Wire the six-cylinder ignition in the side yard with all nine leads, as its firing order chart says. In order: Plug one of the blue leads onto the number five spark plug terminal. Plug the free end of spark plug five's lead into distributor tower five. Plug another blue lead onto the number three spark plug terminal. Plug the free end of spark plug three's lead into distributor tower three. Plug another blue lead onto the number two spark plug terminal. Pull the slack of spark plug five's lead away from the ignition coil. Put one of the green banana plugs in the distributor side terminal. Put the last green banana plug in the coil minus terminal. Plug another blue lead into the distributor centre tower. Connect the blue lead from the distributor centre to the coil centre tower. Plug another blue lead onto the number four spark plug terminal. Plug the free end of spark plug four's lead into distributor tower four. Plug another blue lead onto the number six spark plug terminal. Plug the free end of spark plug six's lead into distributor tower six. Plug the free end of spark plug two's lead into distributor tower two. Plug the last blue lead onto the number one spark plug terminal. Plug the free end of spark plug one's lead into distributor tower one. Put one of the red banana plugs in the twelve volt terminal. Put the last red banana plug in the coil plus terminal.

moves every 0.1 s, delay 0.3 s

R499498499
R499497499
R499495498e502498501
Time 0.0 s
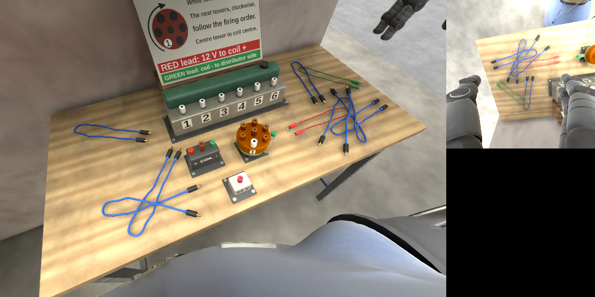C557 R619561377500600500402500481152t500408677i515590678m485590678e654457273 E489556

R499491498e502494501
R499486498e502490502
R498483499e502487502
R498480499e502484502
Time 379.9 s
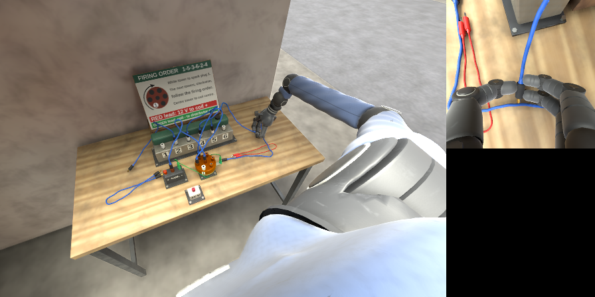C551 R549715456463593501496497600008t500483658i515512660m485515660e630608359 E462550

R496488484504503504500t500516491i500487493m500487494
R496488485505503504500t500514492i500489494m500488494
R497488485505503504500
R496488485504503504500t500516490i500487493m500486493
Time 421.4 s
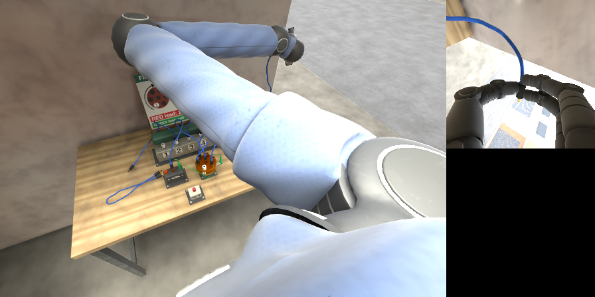C551 R578608491527537589478412543004t500486657i515510660m485516660e448556371 E462550

R522526482481495478500e509536503
R517530478482491483500e511534504
R507533476486489490500e511529503
R494534477492488501500e510540499
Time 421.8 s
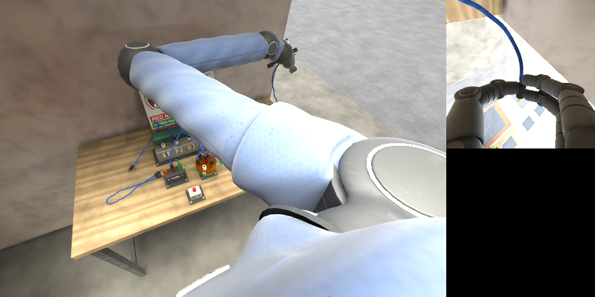C551 R587622487543548576448445565004t500486657i515510660m485516660e449572370 E462550

R483533479498488511500e512555495
R475530482504489518500e513560490
R470525484507491523500e512554488
R468522486508492526500e506526495
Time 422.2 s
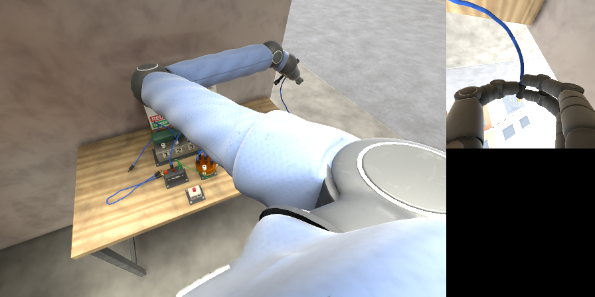C551 R585638478531557576435454561004t500486657i515510660m485516660e453590368 E462550

R467520487508493527500e503492506
R466518488508494529500
R466518488507495530500
R467517489504495530500
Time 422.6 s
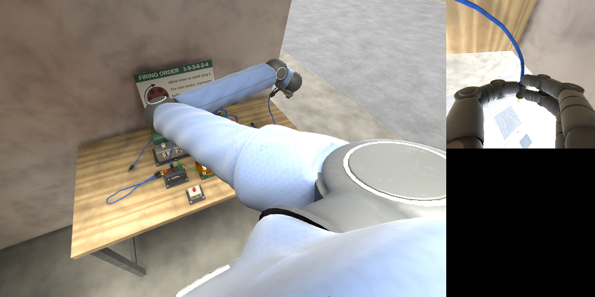C551 R573648473505554584447430549004t500486657i515510660m485516660e454601365 E462550

R468516489502495531500
R467517488500495532500
R468515489498496532500e514534497
R468516488495496532500e512541492
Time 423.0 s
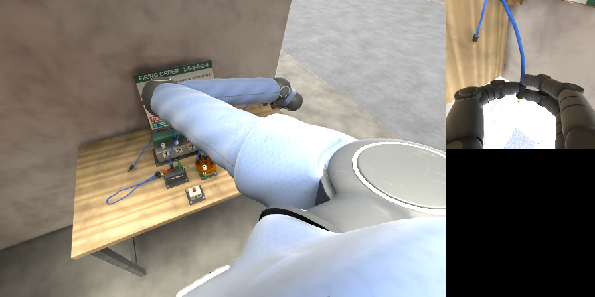C551 R555658469475541588485409538004t500486657i515510660m485516660e457592372 E462550

R469514488493495532500e510541488
R470513487491495533500e510540488
R471513488489496532500e509537487
R471512488487495532500e509534486
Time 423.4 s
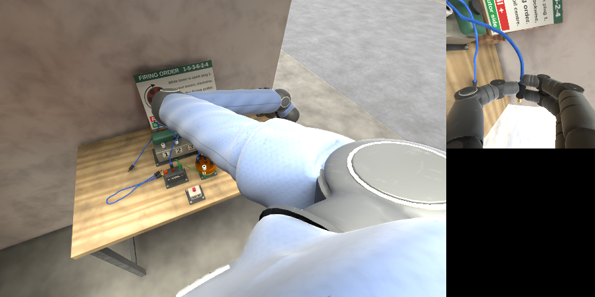C551 R541665464454529584525414544004t500486657i515510660m485516660e460606368 E462550

R472511488486495530500e508530486
R473511489486495527500e506521490
R474511490487495525500e501497503
R478509492489495521500e497474516
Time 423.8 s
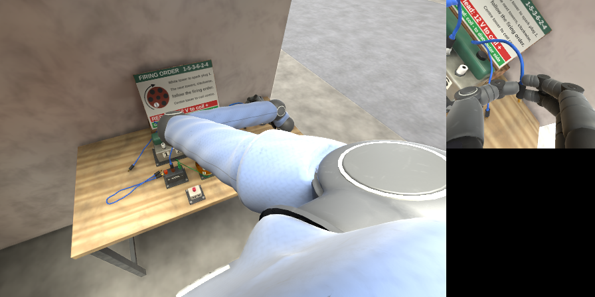C551 R528671460438519576557444560004t500486657i515510660m485516660e462621360 E462550

R480507494491496517500e497464522
R481507493491496515500e500461524
R475510493491496513500e500471516
R467514494492497511500
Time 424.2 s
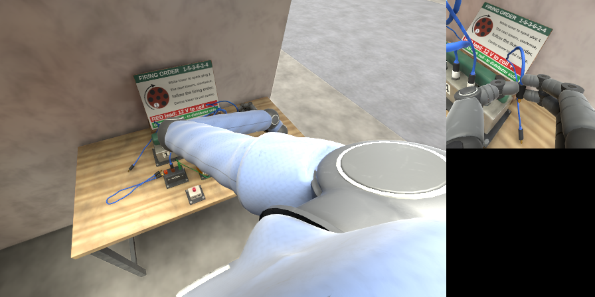C551 R518676457428509569566476571004t500486657i515510660m485516660e461613364 E462550

R468515496495498507500
R476514498
R486508499
R495502499
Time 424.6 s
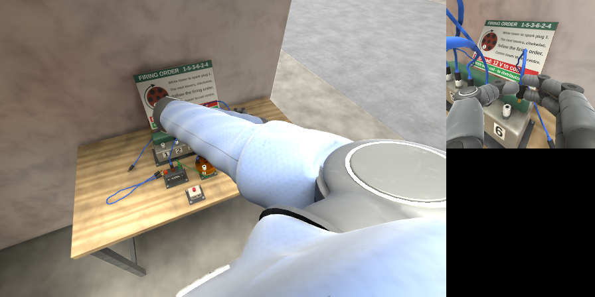C551 R506681455425503566565494576004t500486657i515510660m485516660e458605367 E462550

hold
hold
R502500496502500498500
R504502495503500496500
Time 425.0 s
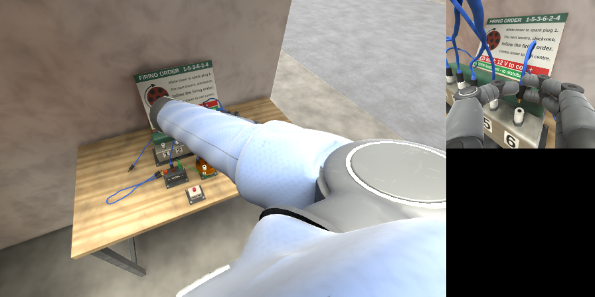C551 R501685455424503565565496576004t500486657i515510660m485516660e458605367 E462550

R504502496502500497500
R502501497
R501502497
R500504498
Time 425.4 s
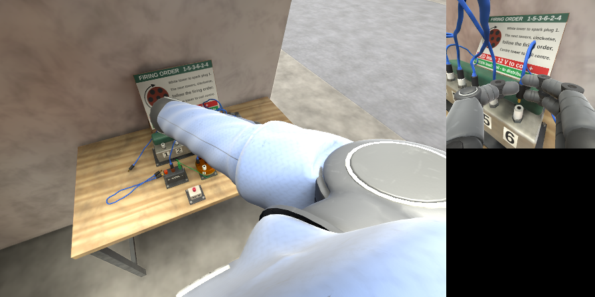C551 R502686454424504565565491576004t500486657i515510660m485516660e458605367 E462550

R500504499
R500503499
R499501499
R499500499
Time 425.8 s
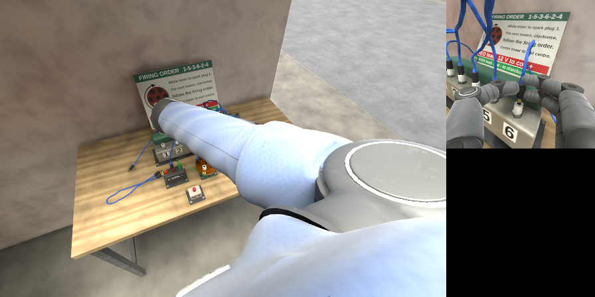C551 R503688454424504565565491576004t500486657i515510660m485516660e459606367 E462550

R499500499
R499501499
R500501499
R500502498
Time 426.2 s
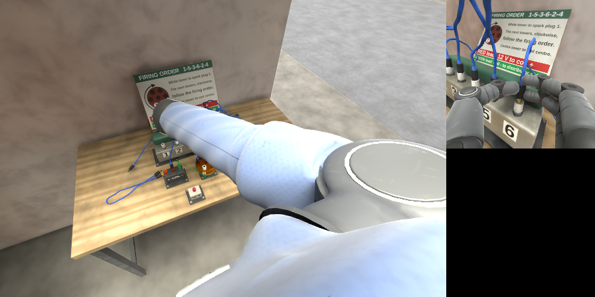C551 R502689454424504565565491576004t500486657i515510660m485516660e460607367 E462550

R500502498
hold
hold
hold
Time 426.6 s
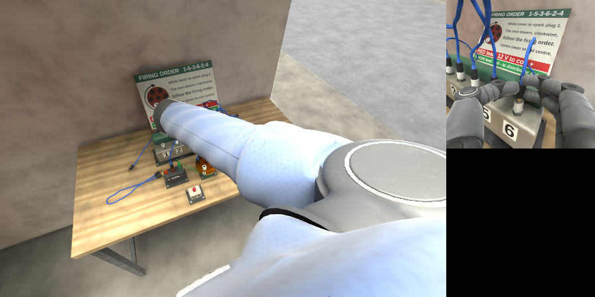C551 R502690454424504565565491576004t500487657i515510660m485516660e460607368 E462550

R500501498t500516490i500486492m500484492
R499504498
R499505498
R499506499
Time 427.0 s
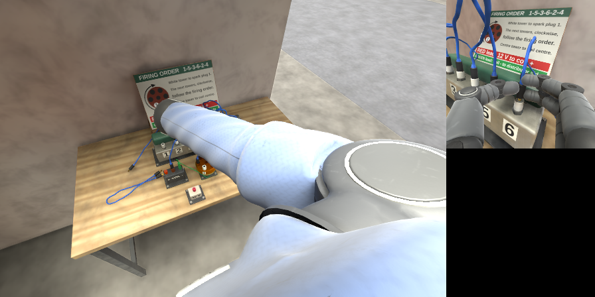C551 R502690454424504565565491576004t500487657i515510660m485516660e460607367 E462550

R500506498
R501506496
R501505497t500517489i500485491m500483491
R500505497
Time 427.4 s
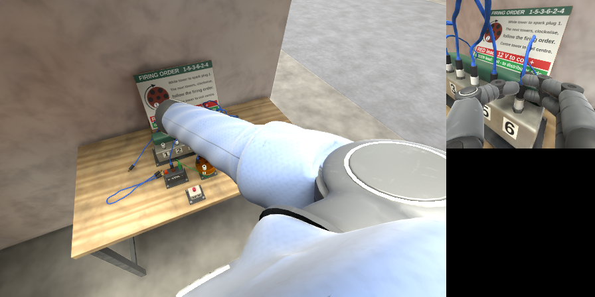C551 R502692455424504565565491576004t500487657i515510660m485516660e461608368 E462550

R500506497500500500500
hold
hold
R500502497
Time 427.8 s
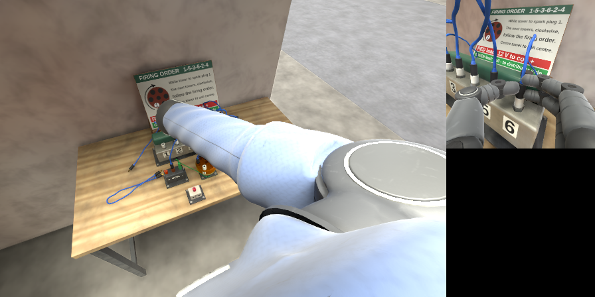C551 R502693455424504565565490576004t500487657i515510660m485516660e462608369 E462550

R499499498
R499498498
R500497498
hold
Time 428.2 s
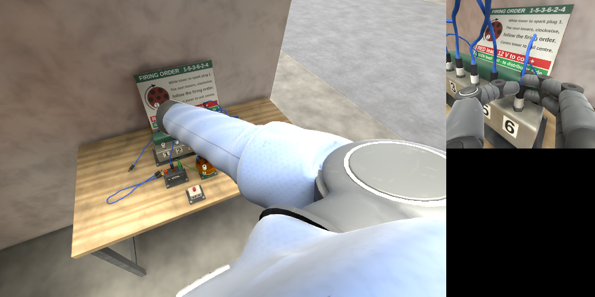C551 R502692455424505565565490576004t500487657i515510660m485516660e461608368 E462550

hold
R499498498t500514491i500488492m500485492
R499499498t500503497i500498497m500495496
Rt500491501i500511500m500505499
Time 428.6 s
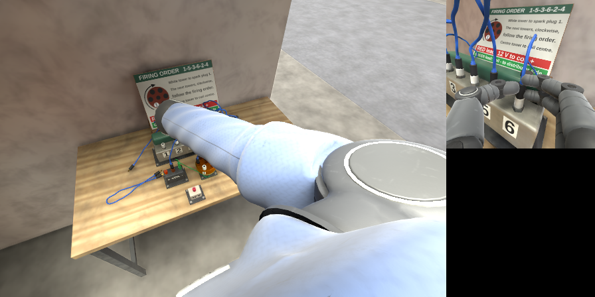C551 R502692454424505565565491576004t500487657i515510660m485516660e461608367 E462550

R500499498t500486503i500515500m500509500
R501497497t500485503i500515500m500510500
R503494496t500491500i500509500
R506491495499501500500t500497499i500503500m500503500
R511488494498503499500t500501499
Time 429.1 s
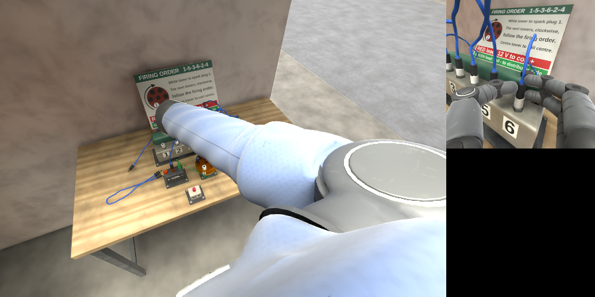C551 R502692454424504565565491576021t500478659i515521660m485522660e461608368 E462550

R518483492496505499500m500499500
R524479491494508499500
R529478491493511499500
R531477492493513499500
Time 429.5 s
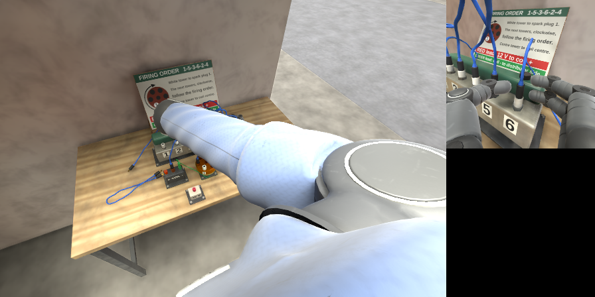C551 R506688452426507567567492574032t500472658i515526660m485526660e459606367 E462550

R527481494494512500500
R519486496496509500500
R510492498498505500500
R503497498
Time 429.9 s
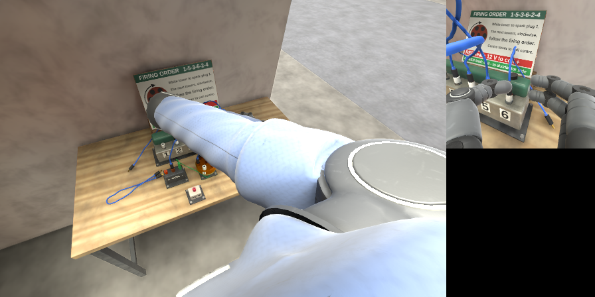C551 R521679449441516579580499560030t500473659i515526660m485526660e456598369 E462550

hold
hold
R505498500500498493500t500502500i500497500m500498500
R511498502500494486500t500503498i500498499m500498499
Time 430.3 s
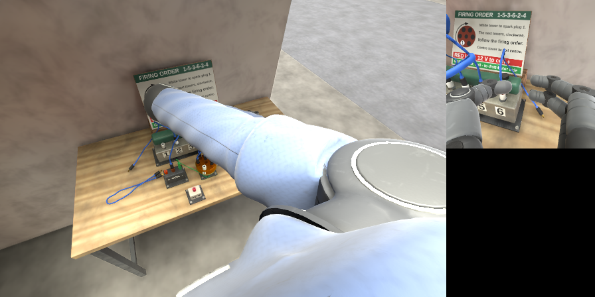C551 R523678449444518581582500557030t500473659i515526660m485526660e456595369 E462550

R514499503500490480500t500502500i500498500m500498500
R517500505500488476500t500503499i500498499m500497499e500550472
R518500508500486475500t500499500i500500501m500499500e509554473
R519501512499485475500t500503499i500497499m500497499e519557476
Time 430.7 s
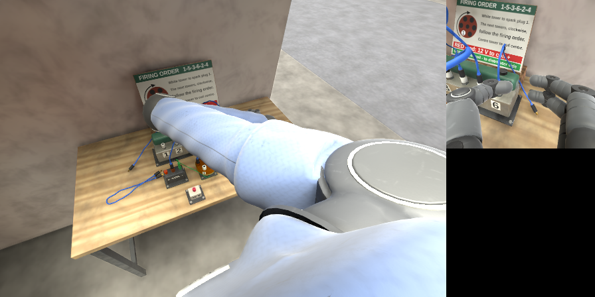C551 R528678450441533574573482566026t500475658i515524659m485524660e454607362 E462550

R518503515497484476500t500499501i500500501m500501501e529557480
R516503518496485479500e538553486
R513504522494488482500e545549490
R510505528491493483500e553548491
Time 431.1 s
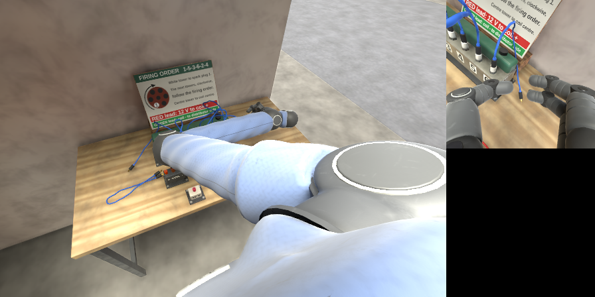C551 R536679455441555559548465580023t500477658i515522659m485522659e462634350 E462550

R506508531489498484500e560545492
R501512530487502486500e566542493
R497517528486506487500e571537495
R492524523485509488500
